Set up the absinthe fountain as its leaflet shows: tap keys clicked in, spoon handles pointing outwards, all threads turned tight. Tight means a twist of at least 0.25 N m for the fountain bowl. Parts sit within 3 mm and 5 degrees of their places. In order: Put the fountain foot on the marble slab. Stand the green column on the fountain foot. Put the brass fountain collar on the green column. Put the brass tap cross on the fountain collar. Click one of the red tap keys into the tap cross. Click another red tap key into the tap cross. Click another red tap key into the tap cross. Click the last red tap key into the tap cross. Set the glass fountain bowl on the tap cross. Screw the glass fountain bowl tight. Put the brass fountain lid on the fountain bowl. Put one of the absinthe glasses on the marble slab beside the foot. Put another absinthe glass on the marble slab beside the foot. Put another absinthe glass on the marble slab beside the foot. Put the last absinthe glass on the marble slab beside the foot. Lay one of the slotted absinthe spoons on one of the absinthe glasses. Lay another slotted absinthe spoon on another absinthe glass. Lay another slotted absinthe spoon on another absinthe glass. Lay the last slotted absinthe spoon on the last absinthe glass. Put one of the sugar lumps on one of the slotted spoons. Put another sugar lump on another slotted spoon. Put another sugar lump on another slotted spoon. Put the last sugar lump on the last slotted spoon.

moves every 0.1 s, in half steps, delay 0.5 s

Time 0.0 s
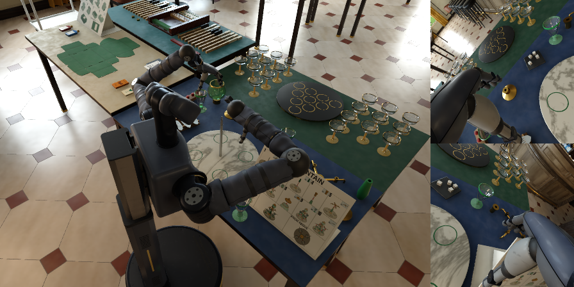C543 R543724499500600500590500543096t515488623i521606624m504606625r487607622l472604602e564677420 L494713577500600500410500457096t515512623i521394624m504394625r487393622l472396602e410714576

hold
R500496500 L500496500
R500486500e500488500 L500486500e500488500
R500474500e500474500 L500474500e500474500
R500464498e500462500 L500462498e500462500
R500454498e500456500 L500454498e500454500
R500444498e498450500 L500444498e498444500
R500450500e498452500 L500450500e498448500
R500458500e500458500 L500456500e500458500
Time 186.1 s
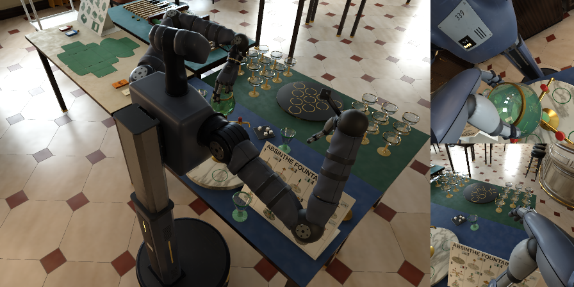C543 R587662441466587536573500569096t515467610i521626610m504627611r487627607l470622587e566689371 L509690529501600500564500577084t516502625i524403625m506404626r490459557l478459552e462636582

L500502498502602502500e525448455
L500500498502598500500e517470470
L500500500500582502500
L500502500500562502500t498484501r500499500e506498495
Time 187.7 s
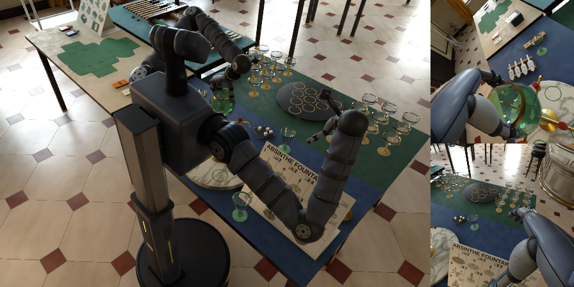C543 R587662441466587536573500569096t515467610i521626610m504627611r487627607l470622587e567689371 L509690529500600500570500429085t514503625i524403626m506403626r490457556l478458551e478625568

L500500500500410500500i500499500m500499500r500503504
L500500502500402500500t500502500m500499500r500502506l501502506e473496515
L498500502500400500500r500500504l501501503
L498498502500400500500r500500503l501502504e455498527
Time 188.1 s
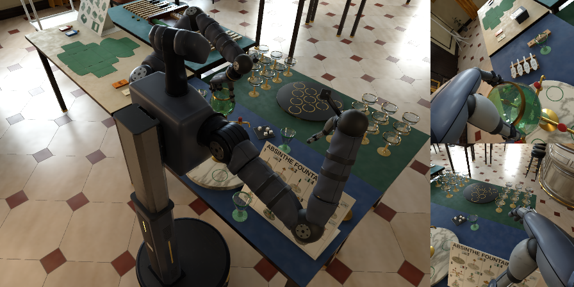C543 R587662441466587536573500569096t515467610i521626610m504627611r487627607l470622587e567689371 L509690529500600500576500435092t515506625i524399625m506400626r490457556l478458551e478625568

L498500500498402498500r500500502l501501503e445496528
L498500500500402498500r500500502
L498500500500400500500r500500502l500500502e428526544
L500500500498400498500r500500502e421540549
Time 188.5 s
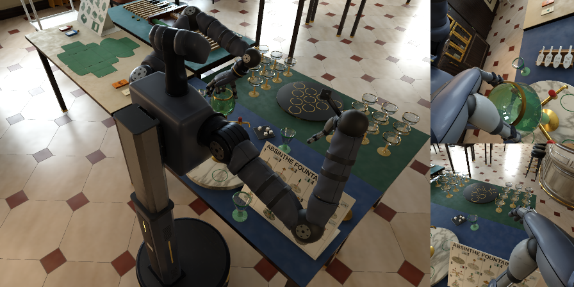C543 R587662441466587536573500569096t515467610i521626610m504627611r487627607l470622587e566689371 L509690529500600500600500492096t515508624i524397625m506398626r490460560l478459554e475625570

L498500502498402498500l500500501e414538541
L498500502500402498500
L498500500500400500500
L498498496500400500500
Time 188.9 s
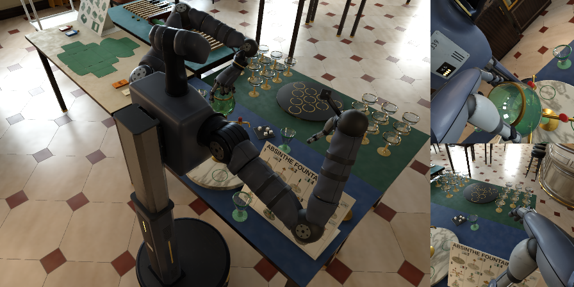C543 R587662441465587536573500569096t515467610i521626610m504627611r487627607l470622587e567689371 L509690529500600501579500562096t515509624i524397625m506397626r490459564l479461558e464625576

L498498498500404498500t500495500i500503500m500503499e416476489
L500498498500420498500t500487500i500511500m500511499
L500500500500440498500t500488500i500511500m500511500
L500500500500468500500t501499500i500500501m500500501
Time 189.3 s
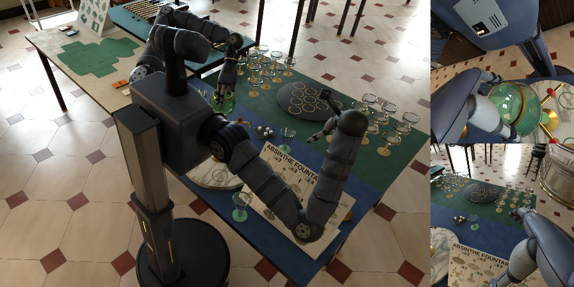C543 R587662442465587536572500569096t515467610i521626610m504627611r487627607l470622587e566689371 L509690529500600500516500599096t515509624i524397625m506397626r490459566l479461559e446631584

L500500498500490500500t502493502i499500501m500501501r500500499l500500499
Lt502486502i499505501m500506500r500500497l501500497
Lt502481503i500507501m500508500
L500500500500500500500r500500497l501499497
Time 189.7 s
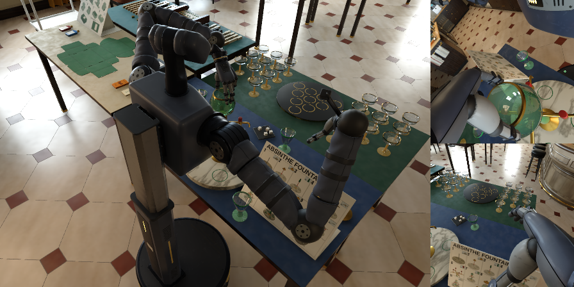C543 R587661441466587536572500569096t515467610i521626610m504627611r487627607l470622587e566689371 L509690529500600500445500583085t514504624i524404625m506403625r490459566l479461560e427626582

L500502500500504500500t502480501i500507501m500508500r500500497l501500497
L500502498500522500500t502481501l500500498
L500502498500546500500r500500497l500500498e534522512
L500504498500574500500t501482501l500500498
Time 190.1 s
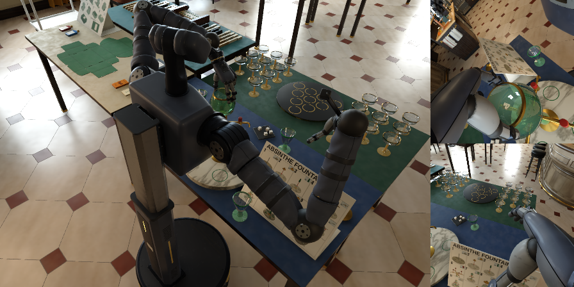C543 R587662441466587536573500569096t515467610i521626610m504627611r487627607l470622587e566689371 L509690529500600500437500578086t514504624i523403626m506403626r490459564l479461558e426625582

L500502498500594500500e580530514
L500502498500602502500i499508501r500499498l500499498
L500502498500604502500e596518498
L500502500500604502500e597512488
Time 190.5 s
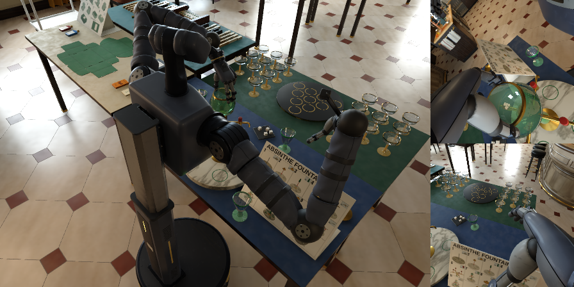C543 R587662441466587536573500569096t515467610i521626610m504627611r487627607l470622587e566689371 L509690529500600500442500582084t514502625i524404626m506403625r490460561l479461555e427627583

L500502500500604502500t500482501r500499499l500499499e594506480
L500502498500604502500
L498502500500602502500e581504471
L498502500500602502500t499482501i500508501m501508500r499499499l500499500
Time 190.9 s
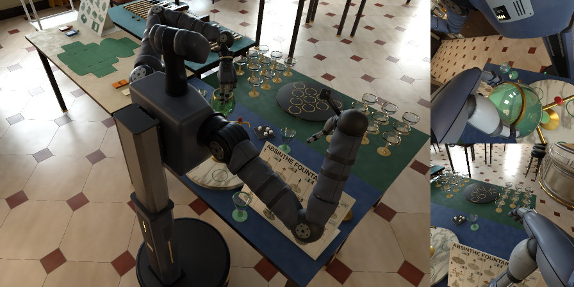C543 R587662441466587536573500569096t515467610i521626610m504627611r487627607l470622587e566689371 L509690529500600501510499599084t515502625i523403626m506403625r490459558l479460552e447633585

L500502500500604500500e565500467
L500502500500604500500e552470458
L500502500502602502500e537446452
L500502500502602502500e527446453
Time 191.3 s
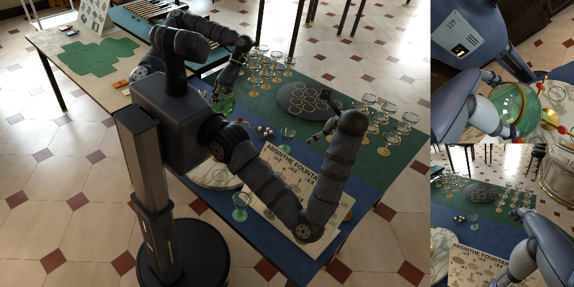C543 R587662441466587536573500569096t515467610i521626610m504627611r487627607l470622587e567689371 L509690529500600500569500572084t515502625i523403626m506403625r490458557l478459551e461635581

L500502500500598502500e514460466
L498502500500584502500
L498502502500562500500e503494494
L500502502500534500500
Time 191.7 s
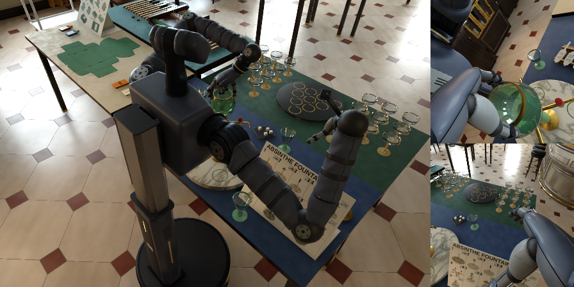C543 R587662441466587536573500569096t515467610i521626610m504627611r487627607l470622587e567689371 L509690529501600499600499505084t514502625i524403626m506403625r490457556l478458551e474632574

hold
hold
Lt502483501
Lt502487501i499506501m500507500
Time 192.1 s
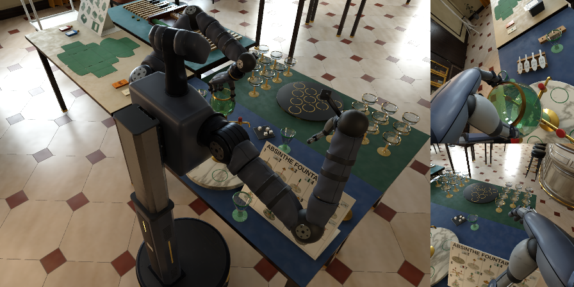C543 R587662441466587536573500569096t515467610i521626610m504627611r487627607l470622587e566689371 L509690529500600500579500439084t514502625i524403626m506403625r490457556l478458551e478624567

L500502500500496500500t501496500i500502500m500502500
L500502500500494500500t500501500i500499500m500499500
Lt500502500i500498500m500498500
L500500500500494500500t500503500m500497500
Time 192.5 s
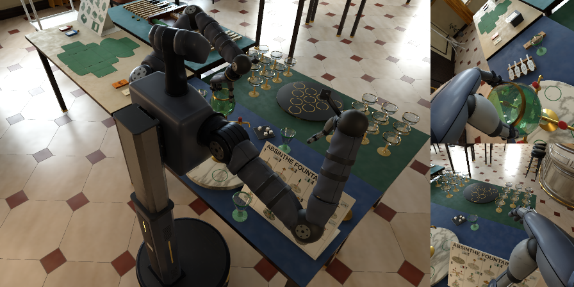C543 R587662441466587536573500569096t515467610i521626610m504627611r487627607l470622587e566689371 L509690529500600500569500428084t513502625i524403626m506403625r490457556l478458551e478624567

L500500500500476500500t500503500i500496500m500496500
L500500502500452500500t500503500i500497500m500496500r500500501
L498500502500426500500t501502500r500502504l500500503e492498503
L498500502500408500500t502502500i499500500r500501503l501502505
L500500500500400500500i499499500r500502507l501502506e474498517
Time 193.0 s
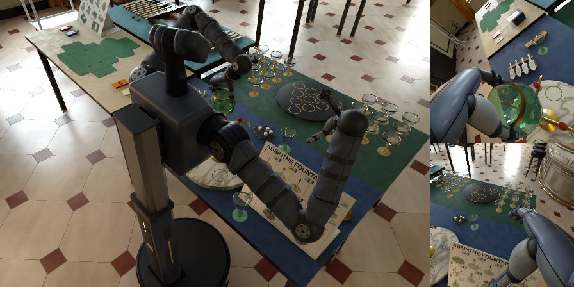C543 R587662441466587536573500569096t515467610i521626610m504627611r487627607l470622587e566689371 L509690529500600500571500430088t513504624i524402626m506401625r490457556l478458551e478624567

L500500500500398500500
L498500500500398498500r500501505e453498527
L498500500500398498500l500500502e441494529
L498498500498398498500e434510537
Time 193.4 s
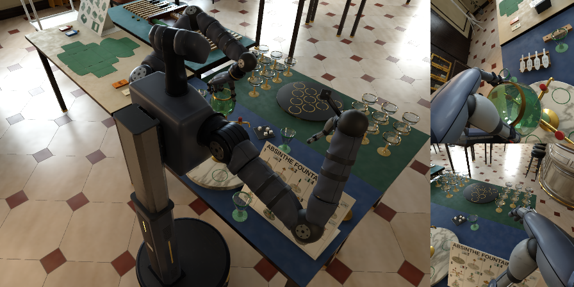C543 R587662441466587536573500569096t515467610i521626610m504627611r487627607l470622587e567689371 L509690529500600500594500466096t514508624i524398626m506397625r490459559l478458553e476624568

L498500500498398498500e425540552
L498500502498398500500l501501501e417550553
L498500502500398500500
L498500500500398498500
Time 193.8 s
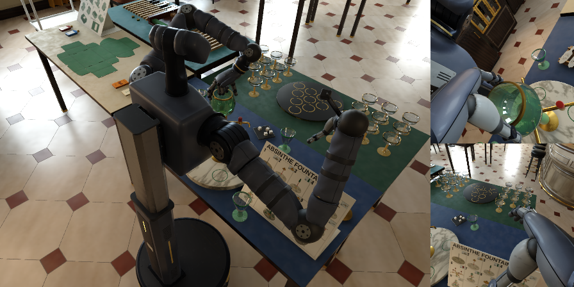C543 R587662441465587536573500569096t515467610i521626610m504627611r487627607l470622587e567689371 L509690529500600501595500531096t515509624i523397625m506397625r490460564l479460558e470624572

L498500498500398498500
L498498498500398498500e405482496
L498498498500402498500t500495500i500504500m500504500
L498500498500418498500t500487500i500512500m500512500e434478485
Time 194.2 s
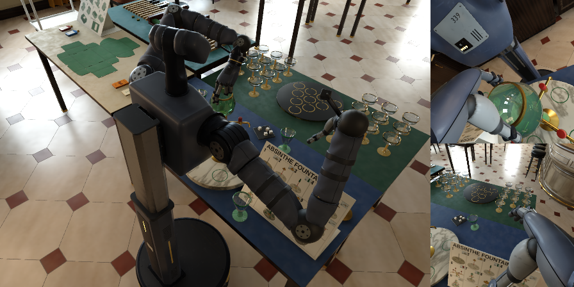C543 R587662441465587536573500569096t515467610i521626610m504627611r487627607l470622587e566689371 L509690529499600500538500593096t515509624i523397625m506397625r490460566l479461560e450631583

L500500498500438500500t500488500i500512500m500512500
L502500500500466500500t500498501i500499500m500500501
Lt501492502i500501501m500502500r500499498l500500498
Lt501483503i499505502m500505500r500500497
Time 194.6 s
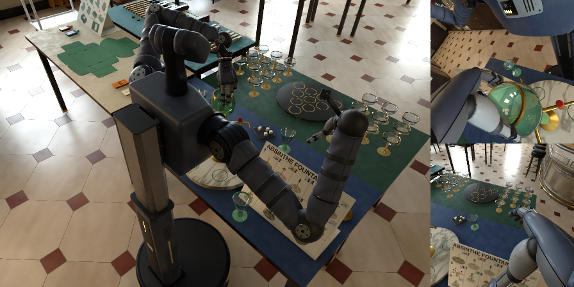C543 R587662441465587536572500569096t515467610i521626610m504627611r487627607l470622587e566689371 L509690529500600500472500596096t515509624i523397625m506397625r490460566l479461560e435629584

L500500500500500500500t501481502i500507502m500507500l501500497
L500500500t501481501i500508501m500508500r500500497
L500502500500504500500r500500497l501499497
L500502500500524500500
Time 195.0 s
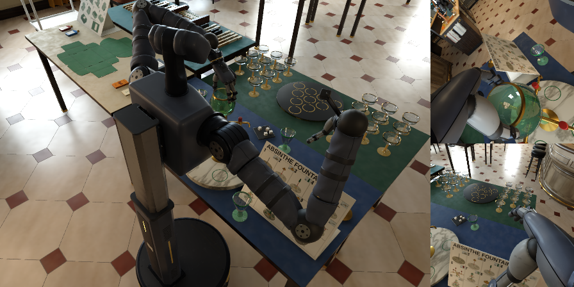C543 R587662441465587536573500569096t515467610i521626610m504627611r487627607l470622587e566689371 L509690529500600500432500573086t515504624i524403625m506403625r490460566l479461560e425624581

L500502500500548500500r500500497l500500498
L500502500500574500500l500500498e556536520
L500502500500594502500
L502502498500604502500t501483501r500499498l500499498e593526508
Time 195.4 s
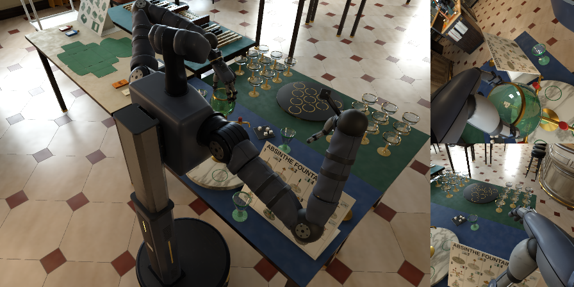C543 R587662441466587536573500569096t515467610i521626610m504627611r487627607l470622587e567689371 L509690529500600500431500573084t515502625i524403626m507402625r490460562l479461556e425624581

L502502498500604502500
L500502498500604500500e597512489
L500502500500604500500t499483501r500499499l500499499
L500502500500604502500e594504474
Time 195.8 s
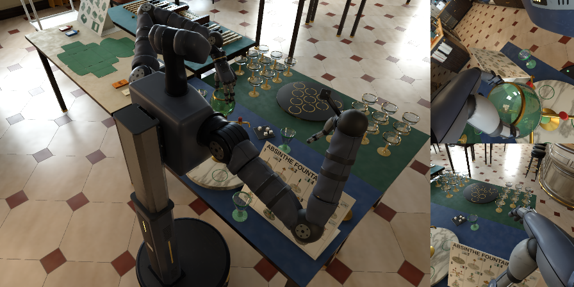C543 R587661441466587536573500569096t515467610i521626610m504627611r487627607l470622587e566689371 L509690529500600500458500591084t515502625i524403626m506402625r490460559l479460554e431630584

L500502500502606502500e587496466
L500500498502606502500r500499499e577488464
L500500500502604502500e567490465
L500502500502604500500e552478462
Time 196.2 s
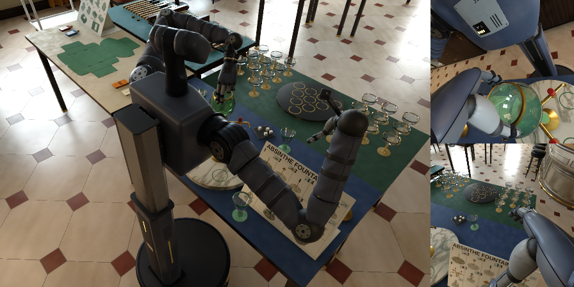C543 R587662441466587536573500569096t515467610i521626610m504627611r487627607l470622587e567689371 L509690529501600500533500594084t516502625i524403626m507403625r490459558l478459552e451635585

L500502500502604500500e539458456
L500500500502604500500e525444453
L500500500502602500500e516460464
L500500500502584500500
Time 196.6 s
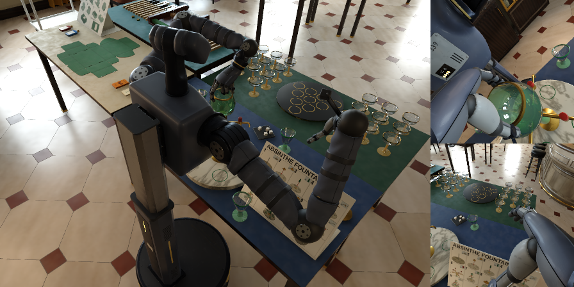C543 R587662441466587536573500569096t515467610i521626610m504627611r487627607l470622587e567689371 L509690529500600499590500544084t516502625i524403626m507402625r490458557l478459551e468634578

L500500500502562500500e505496493
L500500502500534500500
L500500500500512500500
hold
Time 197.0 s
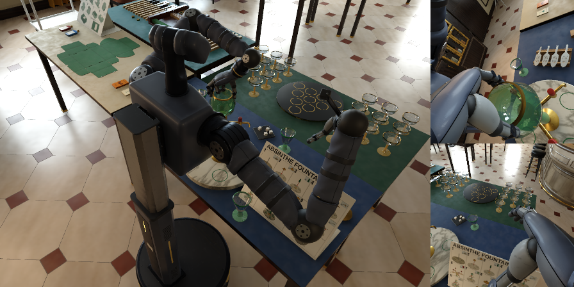C543 R587662441466587536572500569096t515467610i521626610m504627611r487627607l470622587e566689371 L509690529500600499595499469084t516502625i524403626m507402625r490458556l478459551e477627570

hold
hold
Rt500502502i500498503m500499501r500498501
Rt500507506i501491508m501494505r499480507l500494506
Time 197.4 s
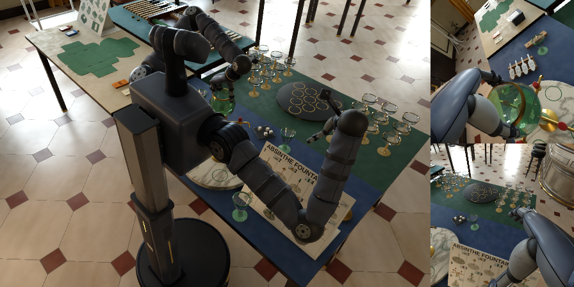C543 R587662441466587536573500569096t515467610i521626610m504627611r487627607l470622587e567689371 L509690529500600500570500428084t515502625i524403626m506402625r490458556l478459551e478625568

Rt501514510i502487510m502487510r500435499l504458519
Rt498518511i502479512m502485511r502422474l507426502
Rt500514508i502488507m501485509r503441455l508428468
Rt501508504i501493504r502476464l505460456
Rt501503501r501494484l502490472
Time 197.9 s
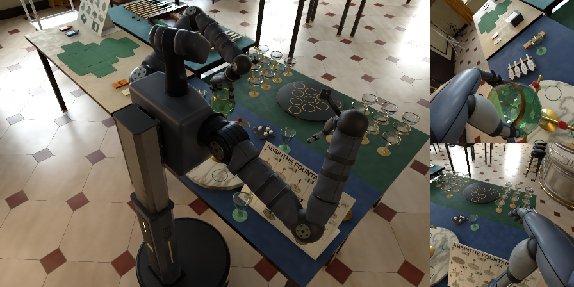C543 R587662441466587536573500569096t515467610i521626610m504627611r487627608l470622587e567689371 L509690529500600500569500428084t515502625i524403626m507402625r490458556l478459551e478625568

Rr501499496
R498502502500498500500t499504501i500493501m500495500r501499495l500500496 Lt500488501i500507501m499507500r500499500
R492516515500494502500t499513501i500485501m500488500l500501497 L500500500500498500500t500496500i500502500m500502500
R486532534502488504500t500515501i500486501m500488500 L500500500500494500500t500501500i500499500m500499500r500501500
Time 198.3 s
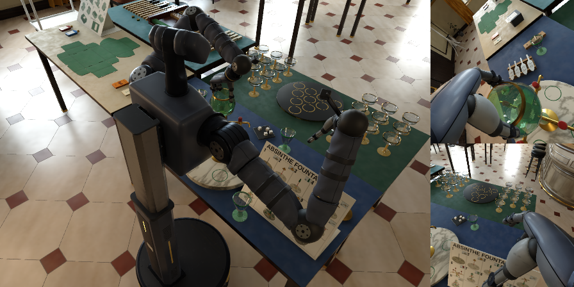C543 R587662441466587536573500569096t514485622i523607624m506611623r489546587l477548591e567689371 L509690529500600500569500428084t515502625i524403626m507402625r490458556l478459551e478625568

R477550551504482504500i500488500m501488500 Lt500502500i500498500m500498500r500501500
R471564564504476504500i500488500m501488500 L500500500500494500500t500503500i500497500m500497500
R465570570505474506500i500489500m500488500 L498500500500474500500t500504500i500496500m500496500
R466568572505474506500t500502498i500488500m500488500 L498500502500450500500e498498500
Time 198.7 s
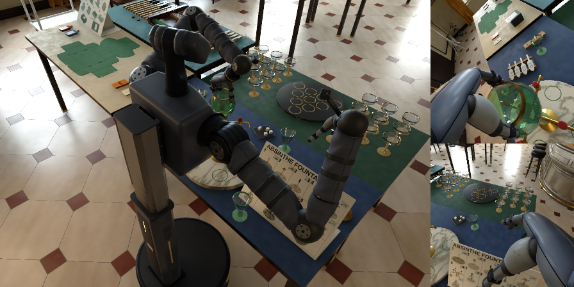C543 R587662441465587536572500569096t515488623i524604625m506605625r490541569l479538562e567689371 L509690529500600500569500428084t515502625i524403626m506402625r490458556l478459551e478625568

R464564574505474506500t500510500i500490500m500488500 L500502502500424500500t500502500r500502502l500501503
R462560577505472506500t500512500i500494500m500493500 L500500500500404500500t500501500r500501506e483498512
R462554579505468506500t500511500i500496500m500495500 L500500500500396500500t500501500l501502504
R462552577505468508500t500510500m500497500e535480526 L500500502500396500500t500501500r500500504l501501504e460498524
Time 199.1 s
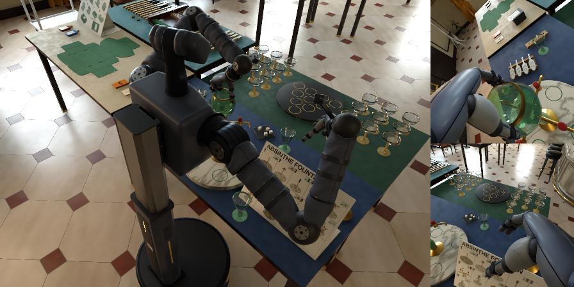C543 R582672451459585533563500578067t515505626i524586626m507589625r490540566l478539560e565694372 L509690529500600500572500431089t515504625i524400625m507400625r490458556l478459551e478625568

R460548579503472508500t500502499i500497499m500496499r500500499l500500499e540514556 L498502502498396498500l501501504e449498528
R457544585503474508500t500501500i500500499m500499500l501500500e541542580 L498500502498394498500t500501500r500500502l500500504e435496531
R453540588503476506500t500502500i500499500m500499500e534552593 L498500500498392498500r500500502l500500502e426518544
R453536588503480506500t500510499i500497500m500497499r500501498l500500499 L498500500500392498500l500500501e417542553
